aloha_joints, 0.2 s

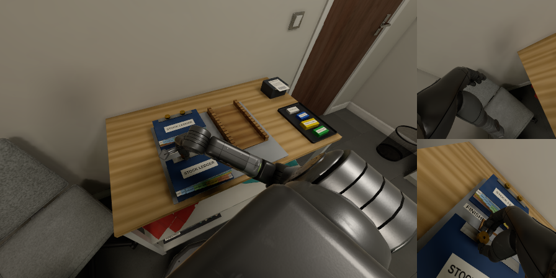R joints 12 30 -25 118 10 -85 41, 427 -215 83, 0 0 -100, 99 -14 0, 19, tips 14 29 124, 24 64 125, 6 63 125, -10 41 57, -22 41 51. L joints 86 34 -50 97 58 -106 47, 525 173 441, 0 0 -100, -100 0 0, 96, tips 15 12 123, 21 -106 124, 4 -106 125, -13 -107 122, -28 -104 102. Torso joints 375. Base. Head -38 50. Camera 53 -48 662, 50 -40 -77, -62 -79 0
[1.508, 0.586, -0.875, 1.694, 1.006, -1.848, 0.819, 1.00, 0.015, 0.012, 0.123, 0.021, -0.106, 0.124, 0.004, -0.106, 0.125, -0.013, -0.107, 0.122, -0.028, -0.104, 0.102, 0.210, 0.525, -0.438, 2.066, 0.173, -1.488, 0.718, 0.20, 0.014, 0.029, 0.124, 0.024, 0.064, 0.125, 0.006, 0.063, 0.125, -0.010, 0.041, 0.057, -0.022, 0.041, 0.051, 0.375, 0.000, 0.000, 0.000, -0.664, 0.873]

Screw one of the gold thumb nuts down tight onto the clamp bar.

[1.507, 0.586, -0.875, 1.693, 1.006, -1.847, 0.818, 1.00, 0.015, 0.012, 0.123, 0.021, -0.106, 0.124, 0.004, -0.106, 0.125, -0.013, -0.107, 0.122, -0.028, -0.104, 0.102, 0.250, 0.299, -0.464, 1.995, -0.216, -1.798, 1.065, 0.04, 0.019, 0.041, 0.121, 0.023, 0.057, 0.123, 0.005, 0.058, 0.123, -0.010, 0.042, 0.056, -0.021, 0.041, 0.051, 0.375, 0.000, 0.000, 0.000, -0.664, 0.873]
